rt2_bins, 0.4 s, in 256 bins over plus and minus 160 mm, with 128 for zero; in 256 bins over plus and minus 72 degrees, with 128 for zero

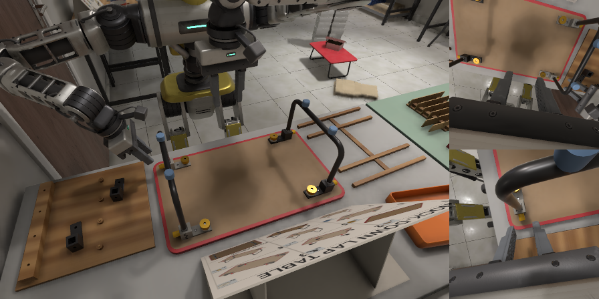R 311 -214 96, -2 40 -91, 100 6 0, 30. L 380 -2 286, 1 0 -100, 5 -100 0, 40. Base. Camera 813 -124 591, -67 17 -72, 27 96 -2

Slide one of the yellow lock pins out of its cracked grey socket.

0 123 130 108 130 128 128 185 127 127 127 128 128 128 162 128 128 128
